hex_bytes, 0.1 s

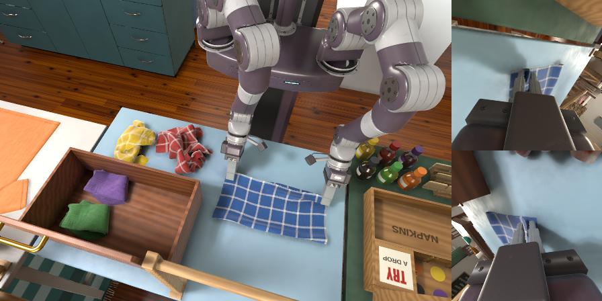R 29 836 445, -13 83 -55, 23 56 79, 13. L 337 836 355, -14 83 -55, -22 -56 -80, 12. Base. Camera 1657, 1 84 55, 100 -1 0

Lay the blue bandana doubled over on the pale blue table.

7FB8047F8800800800CFE800800800800800800D03800800800
